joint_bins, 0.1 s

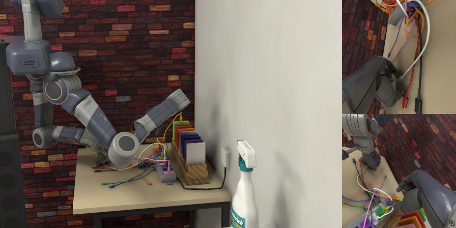R joints 45 52 -59 84 101 -90 -83, 462 -104 189, 12 37 -92, -34 89 31, 11, tips 15 29 125, 16 65 125, 6 44 74, -10 40 66, -21 39 59. L joints -35 2 -29 94 -47 -115 65, 295 84 -1, -12 47 -87, -91 -40 -9, 1, tips 16 -35 106, 18 -57 107, 7 -43 65, -9 -40 58, -21 -39 53. Torso joints 604. Base. Camera -228 -1751 739, 41 88 -26, 91 -42 -1

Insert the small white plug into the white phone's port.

128 128 128 128 128 128 128 27 128 128 128 128 128 128 128 128 128 128 128 128 128 128 128 115 130 141 127 128 128 128 0 128 128 128 128 128 128 128 128 128 128 128 128 128 128 128 128 128 128 128
